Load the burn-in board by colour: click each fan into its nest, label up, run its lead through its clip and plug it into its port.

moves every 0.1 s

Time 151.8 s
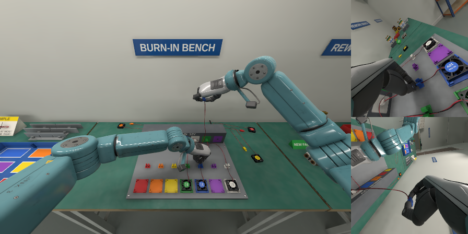C537 R530564359494579561400493500001t517534606i519556607m507545563e598562287 L530625328507599512403510478000t514460625i519452625m506456567e435570295 E500537

R500542508 L500500500t503486496i501511496m500500497
R500546508 L500495500m500500497
R501539507 L500486500m500499498
R500525504 L498476500m500499498e495485505
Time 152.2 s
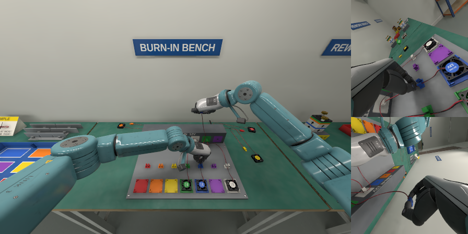C537 R530581362494579561400492500001t517534606i519556607m507545563e598570284 L530623327507599512403510478000t514459625i521451625m506456564e435569295 E500537

R499512501 L487473500499498500500t502492497i498508497m500499500
L471478500498494501500t501507500i496494501m500501505
R494506497499498500500 L458483501497491501500t501523500i497476501m500500506
R488513491498495501500 L450486501497489501500t501526500i497466501m500502508
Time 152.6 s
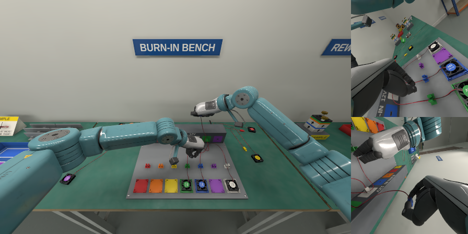C537 R529585362494579561400492499001t517534606i519556607m507545563e597572283 L519613328506599511405509470002t515467625i517444627m506456567e424563296 E500537

R481520486497493501500 L446489501496488501500i498475498m500501507
R476524483497492502500 L445490501495488501500i499489498m500500505e455489485
R474527481497491502500 L446489501495489501500e457486483
R475529481497491501500 L446489500496489501500
